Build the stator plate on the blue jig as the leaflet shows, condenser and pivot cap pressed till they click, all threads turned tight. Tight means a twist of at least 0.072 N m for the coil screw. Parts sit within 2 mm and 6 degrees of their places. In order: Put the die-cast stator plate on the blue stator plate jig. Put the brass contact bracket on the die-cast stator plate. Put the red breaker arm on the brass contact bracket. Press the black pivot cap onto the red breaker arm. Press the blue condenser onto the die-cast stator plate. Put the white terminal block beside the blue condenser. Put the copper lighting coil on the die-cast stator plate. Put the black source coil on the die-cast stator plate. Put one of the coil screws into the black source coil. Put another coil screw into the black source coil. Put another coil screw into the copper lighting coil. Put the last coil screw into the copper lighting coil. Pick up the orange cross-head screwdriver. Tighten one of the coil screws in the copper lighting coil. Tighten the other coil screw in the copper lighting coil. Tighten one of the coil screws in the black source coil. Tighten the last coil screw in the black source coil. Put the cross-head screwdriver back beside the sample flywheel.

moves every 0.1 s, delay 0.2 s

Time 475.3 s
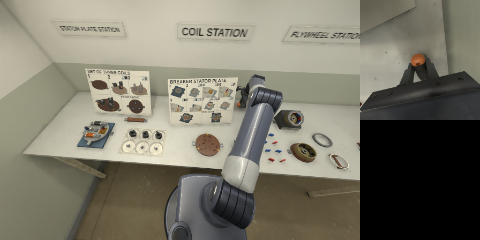C553 R615667411503599512505488599031e578582332 E506553

hold
hold
R499501499500500502510
hold
R500501499
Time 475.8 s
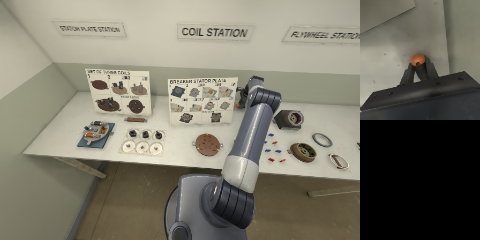C553 R615668411502599512506488599031e578582332 E506553

hold
hold
hold
hold
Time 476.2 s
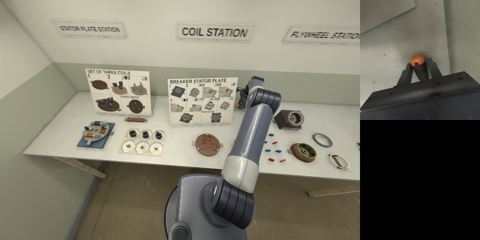C553 R615669411501599512506488599041e579583332 E506553

hold
R499498499
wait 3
R500497499
R500494498
